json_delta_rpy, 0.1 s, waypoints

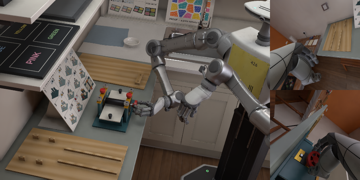R 504 -330 75, 70 -71 -1, 71 70 -1, 47, tips 13 17 134, 25 78 135, 6 83 135, -12 76 131. L 527 57 316, 0 -1 -100, -100 2 0, 30, tips 15 -28 134, 25 -74 135, 7 -73 135, -11 -74 131. Base. Camera 1345 787 1235, -48 -64 -60, -83 56 6

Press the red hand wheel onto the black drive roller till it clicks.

{"right": {"position": {"x": 0.9, "y": -0.9, "z": 0.1}, "rotation": {"roll": 0.0, "pitch": -0.5, "yaw": 0.1}, "grip": 0.32, "thumb": {"thumb_x": 5.0, "thumb_y": 47.3, "thumb_z": -16.9}, "index": {"index_x": -2.3, "index_y": -24.4, "index_z": -6.9}, "middle": {"middle_x": -0.2, "middle_y": -16.0, "middle_z": -4.4}, "ring": {"ring_x": 0.4, "ring_y": -5.9, "ring_z": -1.7}}, "left": {"position": {"x": -0.1, "y": 1.3, "z": 0.0}, "grip": 0.29, "thumb": {"thumb_x": -0.1, "thumb_y": -0.1, "thumb_z": 0.0}, "index": {"index_x": -0.7, "index_y": -0.8, "index_z": 0.0}, "middle": {"middle_x": 0.0, "middle_y": 0.7, "middle_z": 0.1}, "ring": {"ring_x": 0.0, "ring_y": 0.1, "ring_z": -0.1}}}
